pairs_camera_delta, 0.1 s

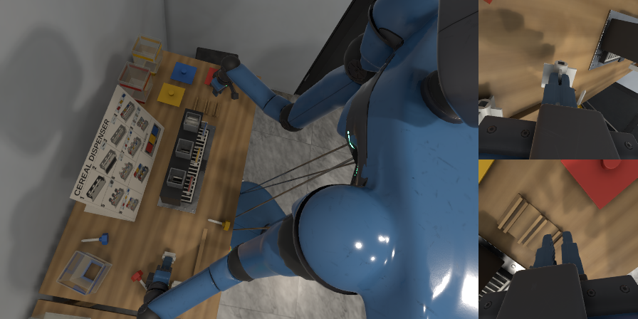R -98 -303 1282, -29 22 93, 72 -59 36, 14. L -255 364 1021, -1 -37 93, 26 -90 -35, 2. Base. Camera 1179, 18 -35 -92

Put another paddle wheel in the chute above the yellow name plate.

R: position x=+0 y=+0 z=+0 rotation rx=-0.1 ry=-0.1 rz=+0.0 | L: position x=+7 y=-50 z=-22 rotation rx=-2.6 ry=+0.2 rz=+1.2 grip=-2 | base forward=+0 left=+0 turn_left=+0.0
